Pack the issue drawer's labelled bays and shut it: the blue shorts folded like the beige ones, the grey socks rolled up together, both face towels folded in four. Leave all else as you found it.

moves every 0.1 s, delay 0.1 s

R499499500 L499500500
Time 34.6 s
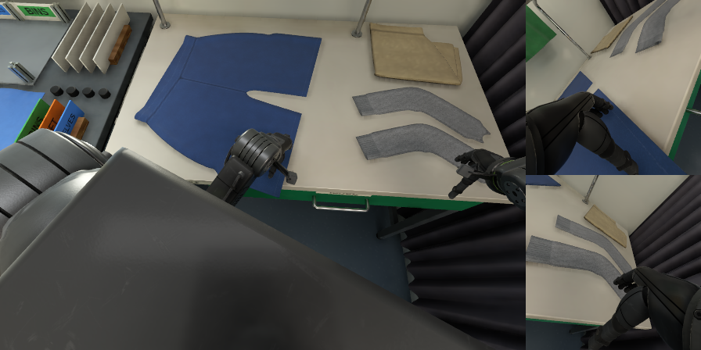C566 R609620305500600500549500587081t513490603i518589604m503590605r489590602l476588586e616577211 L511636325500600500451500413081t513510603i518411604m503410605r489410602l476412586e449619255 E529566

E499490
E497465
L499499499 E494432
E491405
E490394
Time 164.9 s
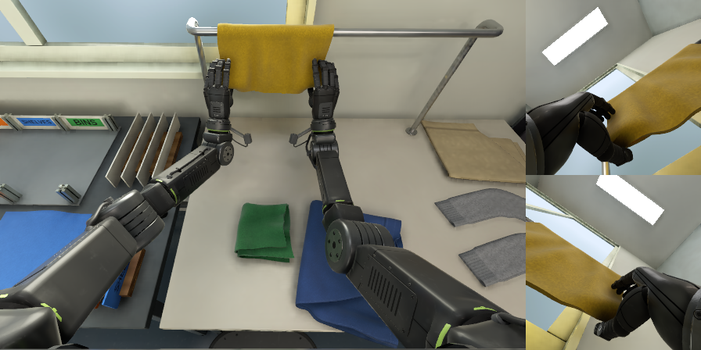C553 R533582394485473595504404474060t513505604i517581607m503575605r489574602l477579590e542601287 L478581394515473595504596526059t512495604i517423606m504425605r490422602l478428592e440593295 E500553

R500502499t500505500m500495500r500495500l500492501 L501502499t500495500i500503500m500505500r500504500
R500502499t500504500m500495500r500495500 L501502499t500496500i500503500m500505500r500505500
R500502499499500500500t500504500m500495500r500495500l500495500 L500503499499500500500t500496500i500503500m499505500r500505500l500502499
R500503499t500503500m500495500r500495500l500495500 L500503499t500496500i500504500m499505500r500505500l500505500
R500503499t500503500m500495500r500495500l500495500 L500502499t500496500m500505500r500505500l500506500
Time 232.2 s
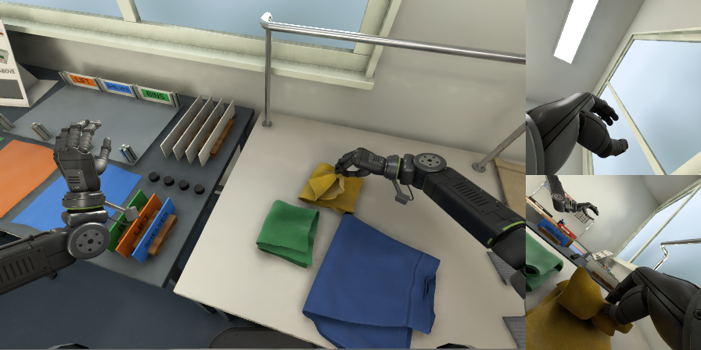C553 R555630352444579526428439533002t513531604i518544606m508545607r489541603l477540592e608588267 L419579337501497600500600503032t513483604i518438606m504438606r490438602l477436592e374570244 E500553

R517522492503502506500e486522491
R512517494502502504500
hold
hold
hold
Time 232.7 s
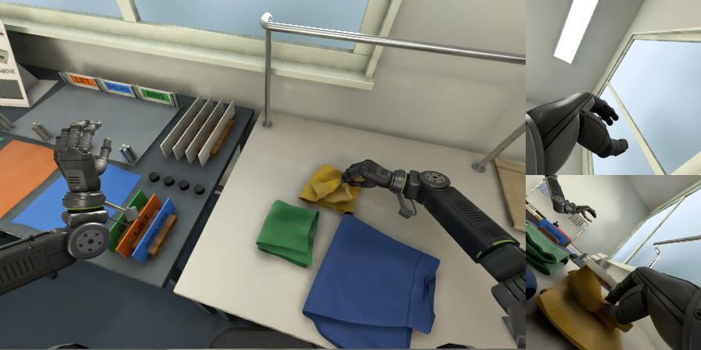C553 R560637350440574530433433533001t513531604i518544606m508545607r489541603l477540592e604595263 L419579337501497600500600503032t513483604i518438606m504438606r490438602l477436592e374570244 E500553

hold
R500499499
hold
hold
R499499499
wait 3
R500500499t504531484
R500501499500501499500t503522490i499488494m496492494r500503500l499504500
R500501499499501498500t501503498i500504499m496504498r500514501l498513501
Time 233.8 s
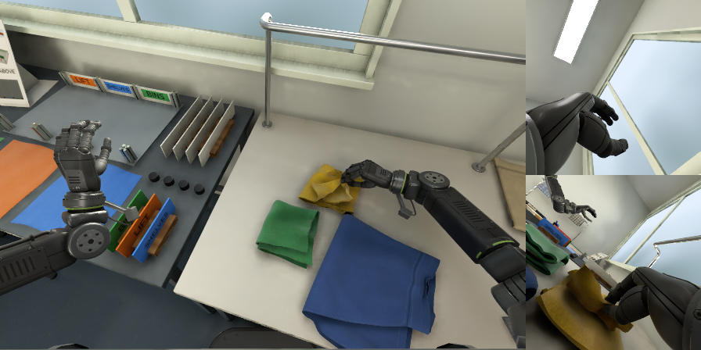C553 R560638350440575530433433533002t513531604i518545606m508545607r489541603l477540592e604595263 L419579337501497600500600503032t513483604i518438606m504438606r490438602l477436592e374570244 E500553

R500502499499502497500t500489501i499513500m497512499r499520501l499521500
R500502499498503496500t500485501i499515499m499511499r501513499l500516500
R500502498498504496500t500485501i498513499m499511499r501507498
R500501498497504495500t500494500i499506499m499505499r501503498l501505499
R500501497497504495500i500501500
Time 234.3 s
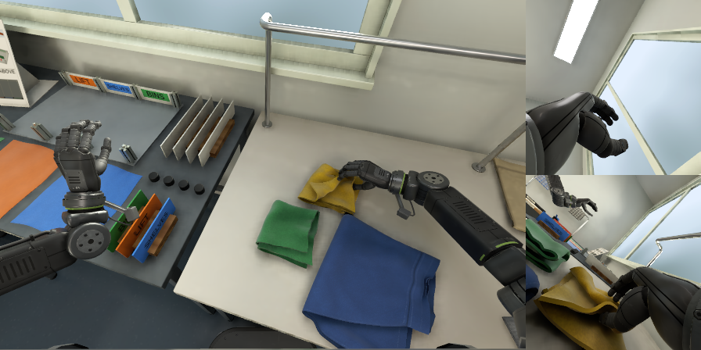C553 R560639350445578530431437537030t512518604i518561605m503560606r489559602l476560592e606595262 L419579337501497600500600503032t513483604i518438606m504438606r490438602l477436592e374570244 E500553

R501501496496505493500t500501500
R502502494495506492500
R504502491494507490500
R505501489493508490500
R507500487493508490500
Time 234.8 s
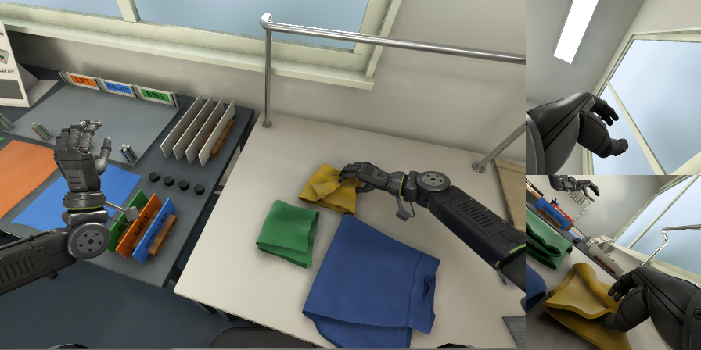C553 R561640348457586528428449547030t513518604i518561605m503561605r489561602l476563592e610591259 L419579337501497600500600503032t513483604i518438606m504438606r490438602l477436592e374570244 E500553

R508500486494508491500
R508499485495507492500
R509499484495506494500
R510498482496505495500
R510498481497505496500
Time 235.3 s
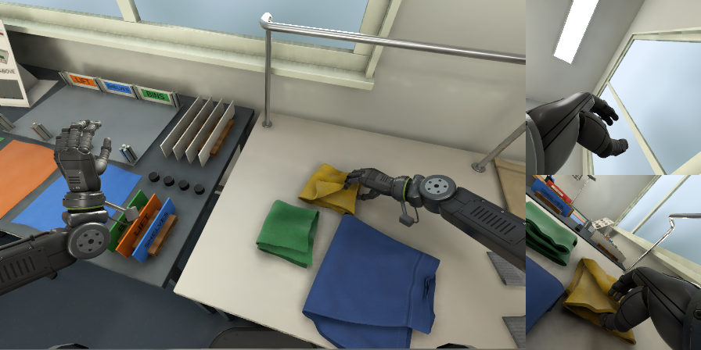C553 R565640342470592524429461558030t513518604i518561605m503561605r489561602l476563592e617582255 L419579337501497600500600503032t513483604i518438606m504438606r490438602l477436592e374570244 E500553

R510497482498504497500
R510495484498503499500
R510490487
R510483490
R509472492501500501500
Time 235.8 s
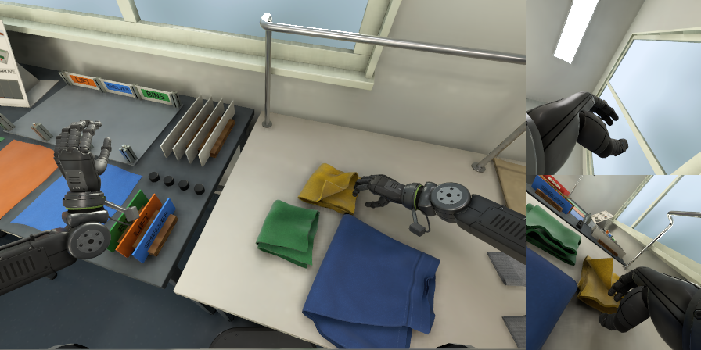C553 R569638336474594523431465563030t513518604i518561605m503561605r489561602l476563592e622575250 L419579337501497600500600503032t513483604i518438606m504438606r490438602l477436592e374570244 E500553

R507465494502500502500
R505472496502500502500
R502484498
hold
R500498499
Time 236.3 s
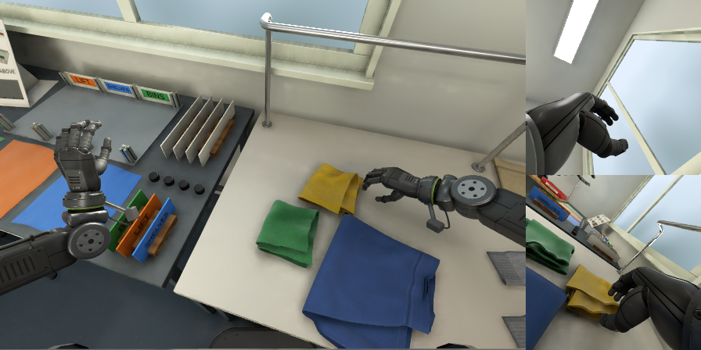C553 R572628334473593525431463562030t513518604i518561605m503561605r489561602l476563592e625567247 L419579337501497600500600503032t513483604i518438606m504438606r490438602l477436592e374570244 E500553

hold
hold
B498500500
B493498498
B485495495
B477493492
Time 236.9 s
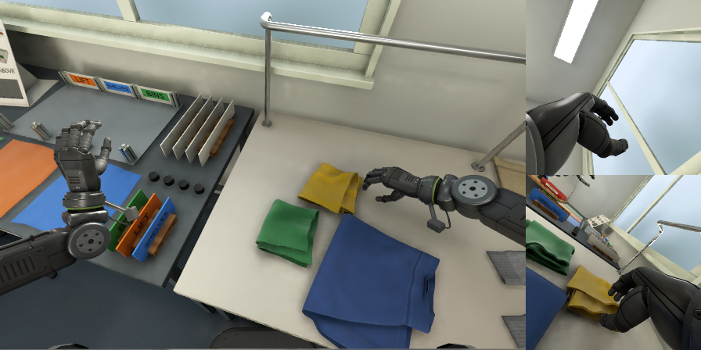C553 R572628334473593525431463563030t513518604i518561605m503561605r489561602l476563592e626567246 L419579337501497600500600503032t513483604i518438606m504438606r490438602l477436592e374570243 E500553

B469492490
B461490488
B455488486
B450486485
B444485483
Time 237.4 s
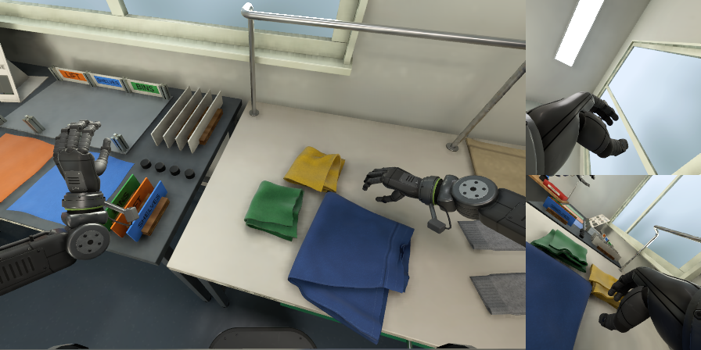C553 R572628334473593525431463562030t513518604i518561605m503561605r489561602l476563592e626567246 L419579337501497600500600503032t513483604i518438606m504438606r490438602l477436592e374570244 E500553

B440484481
B437483480
B434482480
B432482479
B432482479
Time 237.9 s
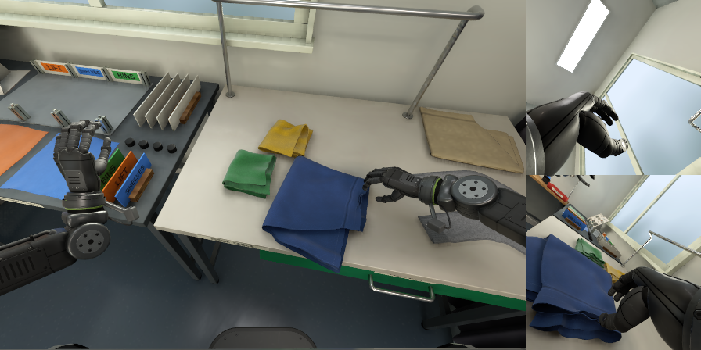C553 R572628334472593525431463562030t513518604i518561605m503561605r489561602l476563592e625567246 L419579337501497600500600503032t513483604i518438606m504438606r490438602l477436592e374570244 E500553

B433482479
B435482479
B437483480
B440484481
B445485483
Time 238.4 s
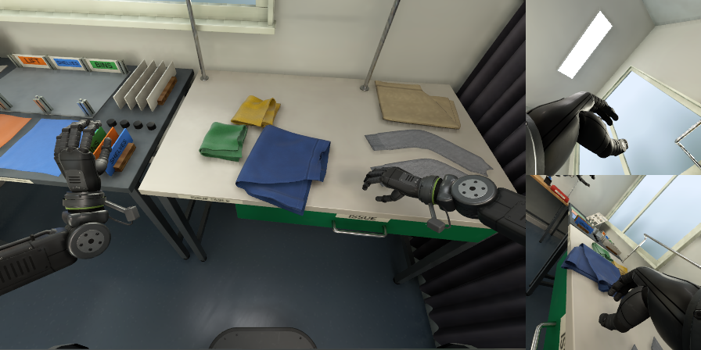C553 R572628335472593525431463562030t513518604i518561605m503561605r489561602l476563592e625567247 L419579338501497600500600503032t513483604i518438606m504438606r490438602l477436592e374570245 E500553

B450487485
B456488486
B463490488
B470492491
B477494493
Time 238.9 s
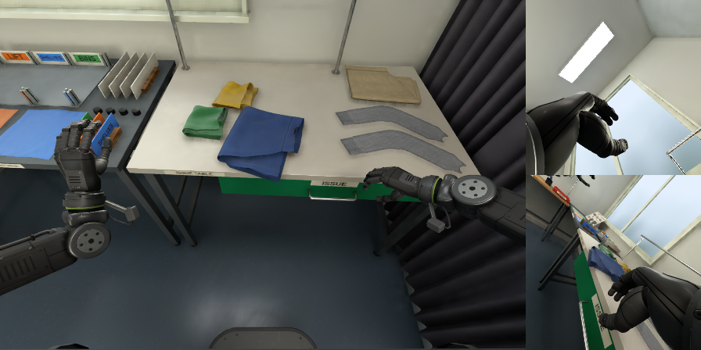C553 R572628335472593525431463562030t513518604i518561605m503561605r489561602l476563592e625567248 L419579338501496600500600504032t513483604i518438606m504438606r490438602l477436592e374571245 E500553

B485495495
B493498498
hold
hold
hold
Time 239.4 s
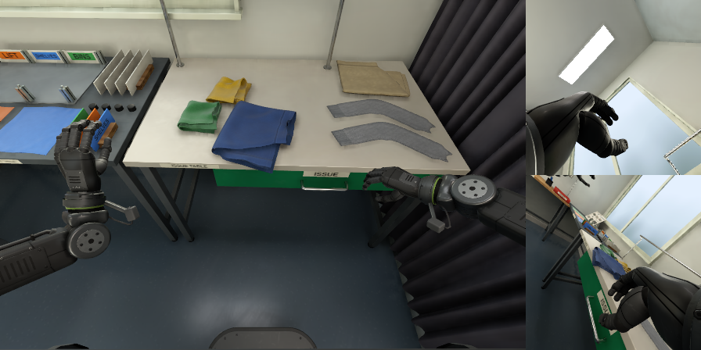C553 R572628335472593525431463562030t513518604i518561605m503561605r489561602l476563592e625567247 L419579338501497600500600503032t513483604i518438606m504438606r490438602l477436592e374570245 E500553

hold
hold
hold
hold
R496506501503505503500t500498500i500501500m500502500r500502500l500501500
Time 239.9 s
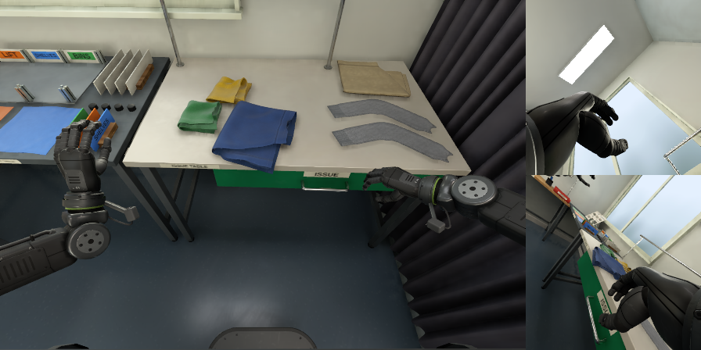C553 R572628334472593525431463562030t513518604i518561605m503561605r489561602l476563592e625567247 L419579337501497600500600503032t513483604i518438606m504438606r490438602l477436592e374570245 E500553

R493513502506509506500t500496500i500504500m500504500r500504500l500504500
R490519504509513507500
R490521505509514507500
R490522506509516507500
R490523507509516507500
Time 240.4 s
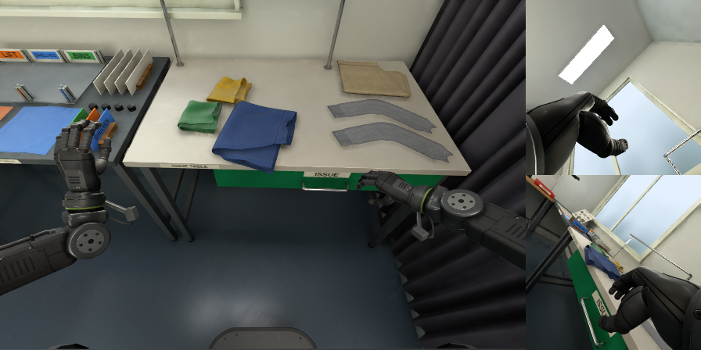C553 R569633336470588535442453567037t512514604i518565605m503564605r489565602l476567592e623575244 L419579337501497600500600503032t513483604i518438606m504438606r490438602l477436592e374570244 E500553

R489524508508516506500
R489524508508517505500
R488525509507517504500
R488525511507517503500
R487525513507517502500
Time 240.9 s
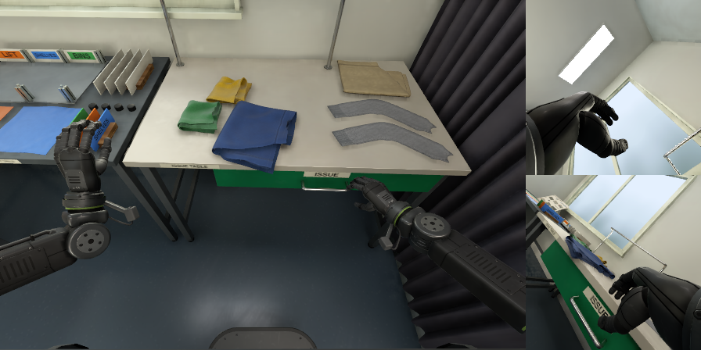C553 R565643340472581552463441572038t512514604i518565605m503565605r489565602l476567592e612595237 L419579337501497600500600503032t513483604i518438606m504438606r490438602l477436592e374570244 E500553

R487526515506517502500
R487527517506518501500
R487528520506518501500
R487528523505519501500
R487529525505519501500e392531515
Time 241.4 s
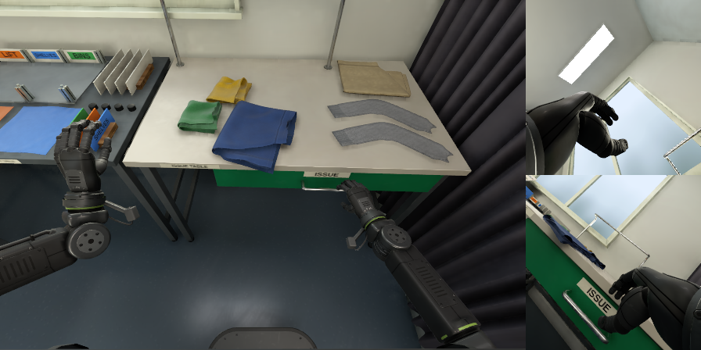C553 R560653348484575564482434573038t512514604i518565605m503565605r489565602l476567592e587615234 L419579338501497600500600503032t513483604i518438606m504438606r490438602l477436592e374570244 E500553

R487530527504519500500
R486530526504518500500
R486522518502513500500e427497533
Re461495519
hold
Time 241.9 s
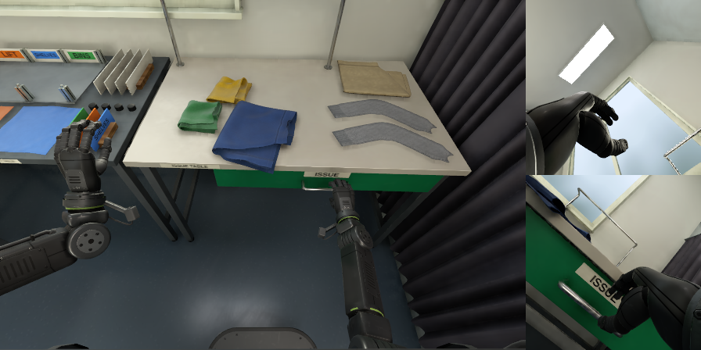C553 R557665358500571571501429571038t513514604i518565605m503565605r489565602l476567592e546623244 L419579337501497600501600503032t513483604i518438606m504438606r490438602l477436592e375570244 E500553

hold
hold
hold
hold
hold
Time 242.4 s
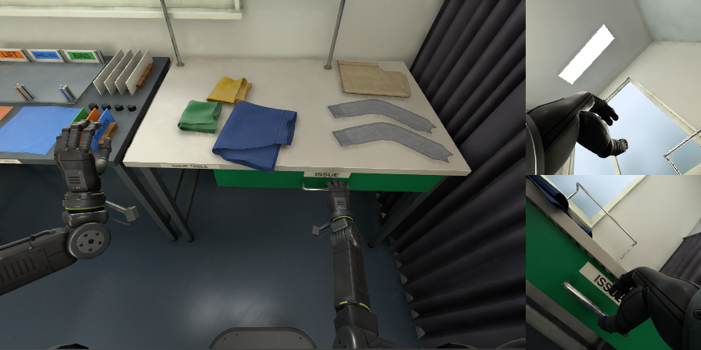C553 R555666359502571570502430571038t513514604i518565605m503565605r489565602l476567592e542622246 L419579337501497600500600503032t513483604i518438606m504438606r490438602l477436592e375570244 E500553

R501499500
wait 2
R501505505
R501510510e501497518
R501514514e503496524
R501515516e506495527
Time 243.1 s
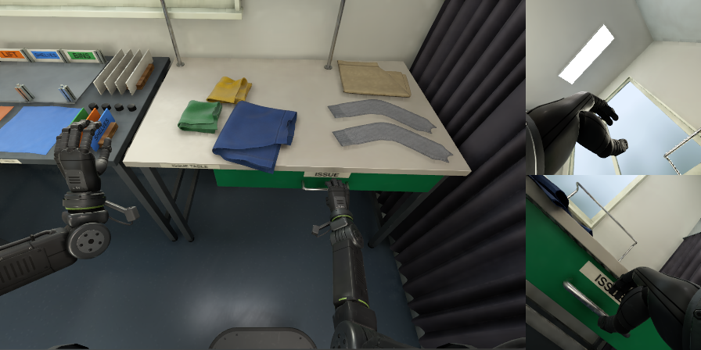C553 R555668361502571571502429571038t513514604i518565605m503565605r489565602l476567592e542622249 L419579337501497600500600503032t513483604i518438606m504438606r490438602l477436592e375570244 E500553

R501515516e507494528
R501514515e507493528
R501509510e506494521
Re503496512
hold
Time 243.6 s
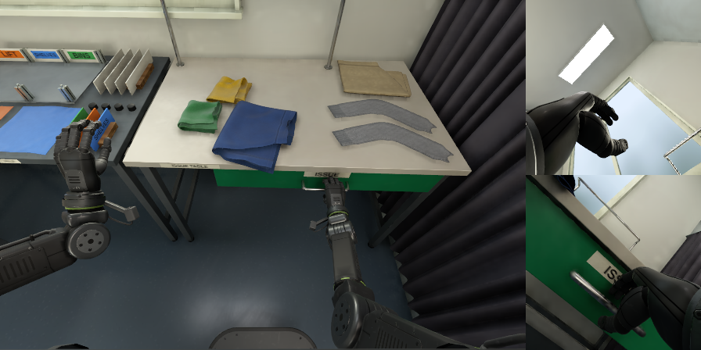C553 R555674367502571571502429571038t513514604i518565605m503565605r489565602l476567592e545619259 L419579337501497600500600503032t513483604i518438606m504438606r490438602l477436592e375570244 E500553

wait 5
R501500499
hold
hold
hold
Rt500506500i500495500m500495500r500495500l500494500
hold
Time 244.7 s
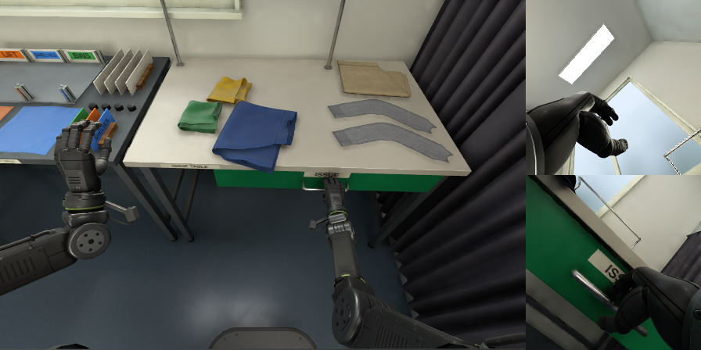C553 R555674368502571570502430571038t513514604i518565605m503564605r489565602l476567592e545619260 L419579337501497600500600503032t513483604i518438606m504438606r490438602l477436592e375570244 E500553

Rt500506500i500495500m500495500r500495500l500494500
Rt500504500i500495500m500495500r500496500l500494500
Rt500504500i500495500m500495500r500496500l500494500
Rt500504500i500495500m500495500r500496500l500495500
Rt500504500i500495500m500495500r500496500l501495500
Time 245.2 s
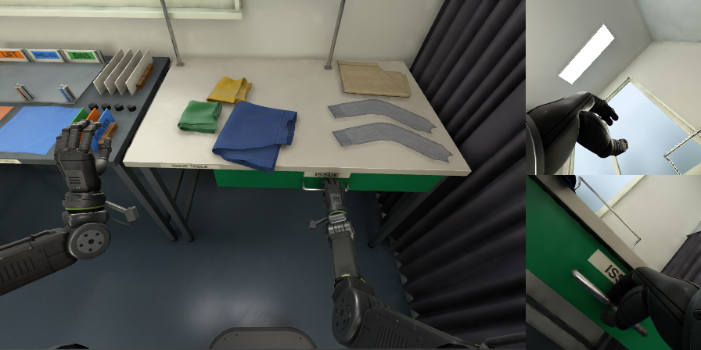C553 R555674368502571570502430571021t513522605i518556605m503556605r489557602l476556592e545619260 L419579337501497600500600503032t513483604i518438606m504438606r490438602l477436592e375570244 E500553

Rt500504500i500495500m500495500r500496500l500495500
Rt500504500i500495500m500495500r500496500l500495500
Rt500505500i500494500m500495500r500496500l500495500
Rt500505500i500494500m500495500r500496500l500495500
Rt500505500i500494500m500494500r500496500l500495500
